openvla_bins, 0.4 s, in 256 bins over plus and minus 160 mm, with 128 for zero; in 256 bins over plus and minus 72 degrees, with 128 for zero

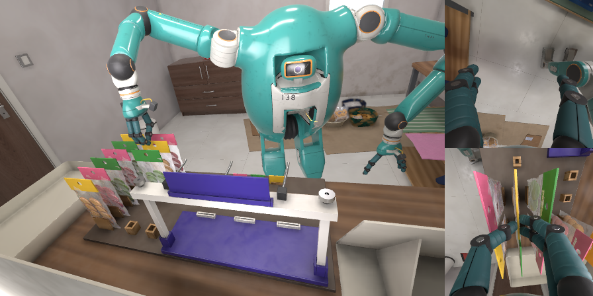R -254 -26 747, 15 88 46, -30 48 -83, 0, tips 0 -10 145, 12 7 146, -12 7 146. L 706 95 980, 17 84 52, -98 14 11, 126, tips 0 75 145, 12 -74 147, -12 -74 147. Base. Camera 1298, -18 -84 -52

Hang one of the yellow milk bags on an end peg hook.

123 95 107 128 128 128 0 128 131 126 128 125 127 128 125 127 128 128 128 128 128 128 255 128 128 128 128 128 128 128 128 128 128 128 128
